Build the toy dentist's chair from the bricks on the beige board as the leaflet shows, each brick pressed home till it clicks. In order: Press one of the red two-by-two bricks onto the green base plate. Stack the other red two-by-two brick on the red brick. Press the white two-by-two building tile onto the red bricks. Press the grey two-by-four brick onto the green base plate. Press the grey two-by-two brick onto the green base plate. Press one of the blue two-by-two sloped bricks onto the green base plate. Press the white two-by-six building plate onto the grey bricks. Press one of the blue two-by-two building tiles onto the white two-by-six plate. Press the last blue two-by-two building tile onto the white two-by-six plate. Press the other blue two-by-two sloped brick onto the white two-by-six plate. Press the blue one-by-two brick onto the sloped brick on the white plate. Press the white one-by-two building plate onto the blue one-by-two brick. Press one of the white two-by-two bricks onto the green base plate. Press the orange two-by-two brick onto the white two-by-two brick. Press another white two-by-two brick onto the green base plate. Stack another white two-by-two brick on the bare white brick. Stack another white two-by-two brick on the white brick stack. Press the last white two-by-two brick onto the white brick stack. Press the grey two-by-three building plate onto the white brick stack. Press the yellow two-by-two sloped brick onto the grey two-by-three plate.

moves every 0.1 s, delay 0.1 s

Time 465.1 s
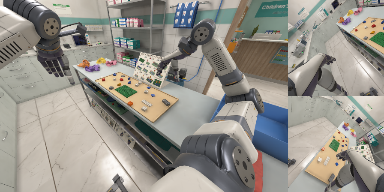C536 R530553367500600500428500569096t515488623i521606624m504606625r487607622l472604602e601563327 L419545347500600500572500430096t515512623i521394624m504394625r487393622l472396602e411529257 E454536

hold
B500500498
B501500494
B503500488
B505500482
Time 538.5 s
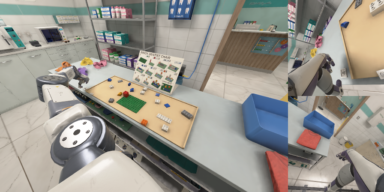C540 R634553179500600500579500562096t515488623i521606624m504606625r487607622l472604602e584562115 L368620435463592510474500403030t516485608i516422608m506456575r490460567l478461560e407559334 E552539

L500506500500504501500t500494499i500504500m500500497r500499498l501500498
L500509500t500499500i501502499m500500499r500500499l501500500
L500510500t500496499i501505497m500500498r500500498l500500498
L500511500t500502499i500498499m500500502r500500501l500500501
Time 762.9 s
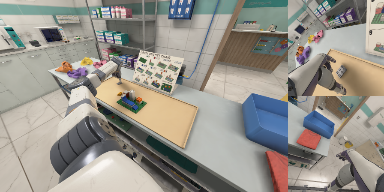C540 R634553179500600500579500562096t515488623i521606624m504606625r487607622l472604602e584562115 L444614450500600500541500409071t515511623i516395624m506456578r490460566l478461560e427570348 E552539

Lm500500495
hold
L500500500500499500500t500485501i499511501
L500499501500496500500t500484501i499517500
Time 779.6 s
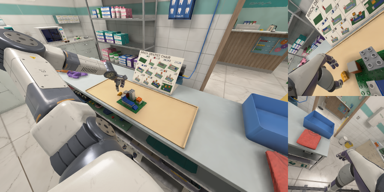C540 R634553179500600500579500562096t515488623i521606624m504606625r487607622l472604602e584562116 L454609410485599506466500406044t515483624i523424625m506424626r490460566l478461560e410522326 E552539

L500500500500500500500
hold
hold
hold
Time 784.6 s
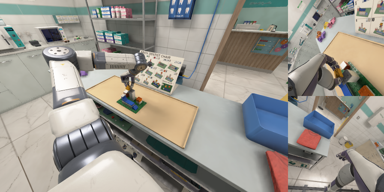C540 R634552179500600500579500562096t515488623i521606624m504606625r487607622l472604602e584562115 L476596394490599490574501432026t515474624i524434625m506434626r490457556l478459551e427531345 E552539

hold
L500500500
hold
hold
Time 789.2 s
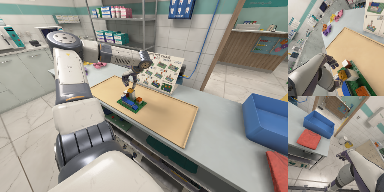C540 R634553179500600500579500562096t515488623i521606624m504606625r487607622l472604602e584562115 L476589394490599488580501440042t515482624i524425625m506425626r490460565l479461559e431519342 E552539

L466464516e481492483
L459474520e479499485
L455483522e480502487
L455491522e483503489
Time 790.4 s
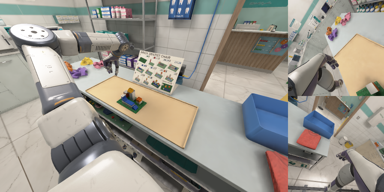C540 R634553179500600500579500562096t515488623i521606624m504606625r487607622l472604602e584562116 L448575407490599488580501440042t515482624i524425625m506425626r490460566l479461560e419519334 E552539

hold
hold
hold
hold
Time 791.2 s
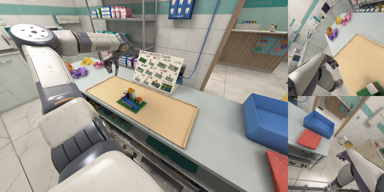C540 R634553179500600500579500562096t515488623i521606624m504606625r487607622l472604602e584562115 L448575407490599488580501440042t515482624i524425625m506425626r490460566l479461560e419519334 E552539

done
